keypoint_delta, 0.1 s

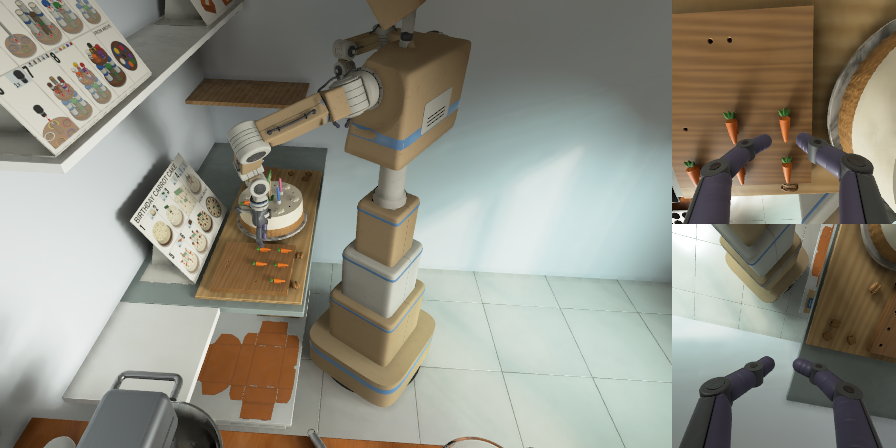R 47 783 1668, -1 100 0, -99 -1 -13, 19, tips 0 -18 146, 0 17 146. L -232 973 1126, 0 100 0, 6 0 100, 26, tips 0 22 146, 0 -21 146. Base. Camera 1893, 2 62 78, 100 -3 0

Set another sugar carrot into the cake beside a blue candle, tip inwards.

R500500500504500501495500499t500500500i500500500 L500500500499499501499499501i500500500 B500500500
